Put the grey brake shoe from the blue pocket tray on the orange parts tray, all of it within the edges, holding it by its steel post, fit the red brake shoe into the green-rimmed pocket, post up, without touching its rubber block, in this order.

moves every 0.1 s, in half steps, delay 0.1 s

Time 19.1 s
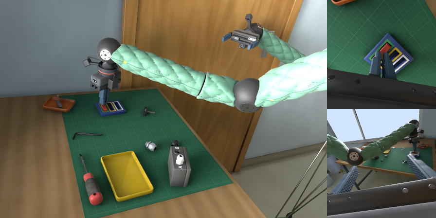C531 R584577538441507420419500559110e735615568 L455636482492600506557500582006e583595454

L501504498
hold
hold
L501500498500500500539
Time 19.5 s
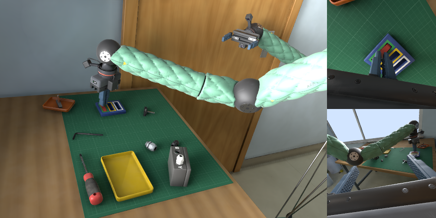C531 R584577538441507420419500559110e735615568 L455637482492599506557500582006e583596454

hold
L502498497
hold
hold
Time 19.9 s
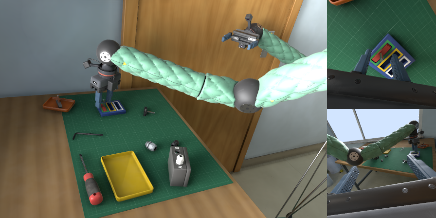C531 R584577538441507420419500559110e735615568 L455638482492599506557500582045e583596454

hold
L501490498
L501478498
L502458497
L503436495e483484502
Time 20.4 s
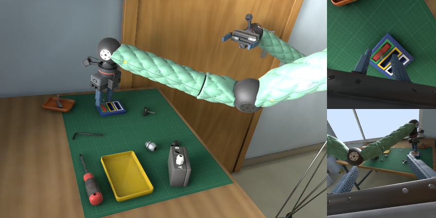C531 R584577538441507420419500559110e735615568 L455634482492599506557500582045e583595454

L505418496
L503410495
L505414496
L503424495
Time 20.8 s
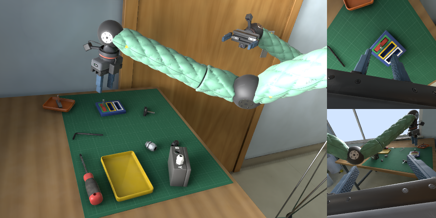C531 R584577538441507420419500559110e735615568 L456616481491599506557500582045e582592457

L503440495
L503460495
L502476497
hold
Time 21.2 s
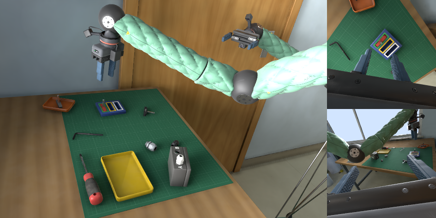C531 R584577538441507420419500559110e735615568 L456608481492599506557500582045e580590458

hold
hold
hold
hold
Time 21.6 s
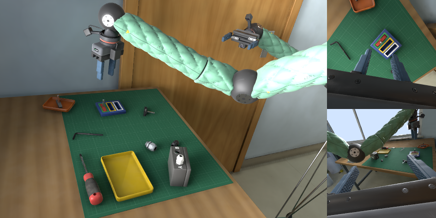C531 R584577538441507420419500559110e735615568 L456607481492599506557500582045e580590458

hold
hold
hold
hold
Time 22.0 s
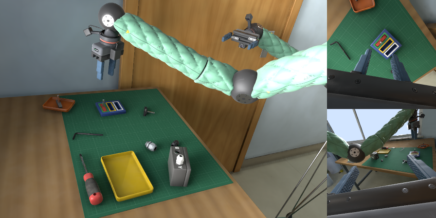C531 R584577538441507420419500559110e735615568 L456607481492599506557500582045e580590458

done
